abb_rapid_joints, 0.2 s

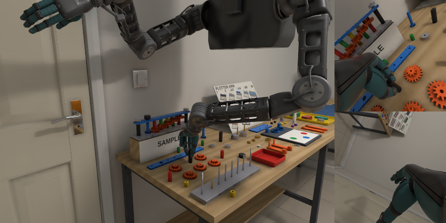R joints 63 11 -46 79 0 -80 -29, 744 -135 534, 53 -72 -44, 75 64 -15, 96, tips 15 -12 123, 21 106 124, 4 106 125, -13 107 122. L joints 18 18 -70 90 55 -55 -57, 255 -76 44, 0 -1 -100, 33 94 -1, 12, tips 15 -32 124, 24 -60 126, 6 -59 126, -10 -40 66. Torso joints 634. Base. Camera 923 579 451, -62 -75 -23, -77 64 -2
T_ROB_R: MoveAbsJ [63.1,10.6,-45.6,79.3,-0.3,-79.6,-29.3], vmax, fine, tool0;
T_ROB_R: g_MoveTo 96.0;
T_ROB_R: Set_thumb [15.0,-12.0,123.1];
T_ROB_R: Set_index [21.1,105.6,124.2];
T_ROB_R: Set_middle [3.9,106.3,125.3];
T_ROB_R: Set_ring [-12.5,106.7,121.6];
T_ROB_L: MoveAbsJ [17.9,18.2,-69.9,89.8,54.5,-55.4,-57.0], vmax, fine, tool0;
T_ROB_L: g_MoveTo 12.3;
T_ROB_L: Set_thumb [14.8,-31.9,124.5];
T_ROB_L: Set_index [23.7,-59.6,125.7];
T_ROB_L: Set_middle [5.8,-58.8,125.7];
T_ROB_L: Set_ring [-10.0,-40.1,66.3];
Set_torso [633.9];
Set_base [0.0,0.0,0.0];

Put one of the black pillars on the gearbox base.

T_ROB_L: MoveAbsJ [17.9,18.2,-69.9,89.7,54.5,-55.4,-57.1], vmax, fine, tool0;
T_ROB_L: g_MoveTo 0.0;
T_ROB_L: Set_thumb [15.3,-37.0,123.0];
T_ROB_L: Set_index [23.3,-57.6,125.2];
T_ROB_L: Set_middle [5.8,-56.9,124.2];
T_ROB_L: Set_ring [-10.0,-40.1,64.3];
